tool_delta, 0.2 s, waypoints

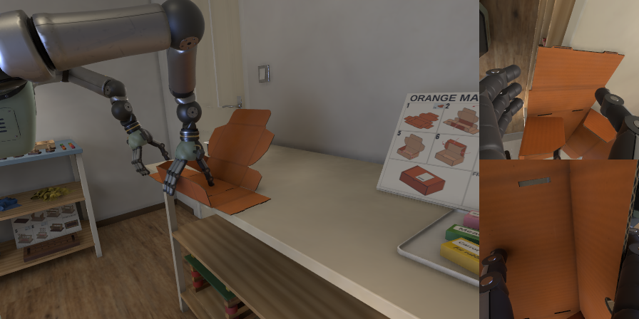R -180 301 904, -8 99 -6, -81 -10 -58, 126, tips 0 -75 145, 23 74 147, 0 74 147, -23 74 146. L -350 275 1120, 39 92 4, 64 -30 71, 91, tips 0 55 145, 23 -54 147, 0 -54 147, -23 -54 146. Base. Camera 326, -2 24 97, 100 7 0

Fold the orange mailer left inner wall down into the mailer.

R501501505497500500490t500505502i500500500m500500500r500500500 L524491499489493489501t500500500i500500500m500500500r500500500 B500500500
